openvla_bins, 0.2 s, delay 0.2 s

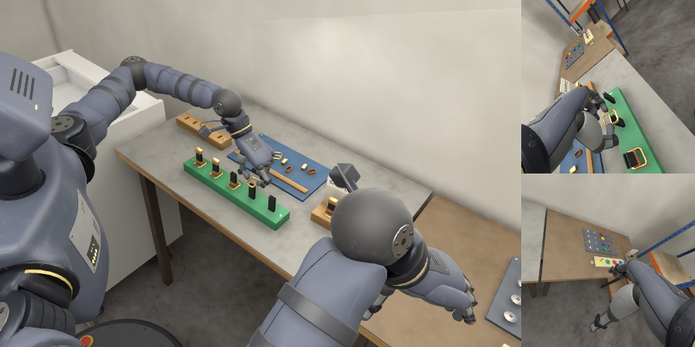R 193 173 524, -3 75 66, 97 -12 19, 96, tips 15 -12 123, 21 106 124, 4 106 125, -13 107 122, -28 104 102. L -18 24 1061, -3 75 66, -77 -44 46, 15, tips 17 -26 107, 18 -66 109, 6 -45 63, -10 -43 56, -22 -42 51. Base. Camera 802, 3 -75 -66

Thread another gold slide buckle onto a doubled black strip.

128 128 128 128 128 128 255 128 128 128 128 128 128 128 128 128 128 128 128 128 128 128 128 131 131 128 128 128 0 128 128 128 128 128 128 128 128 128 128 128 128 128 128 128 128 128 128
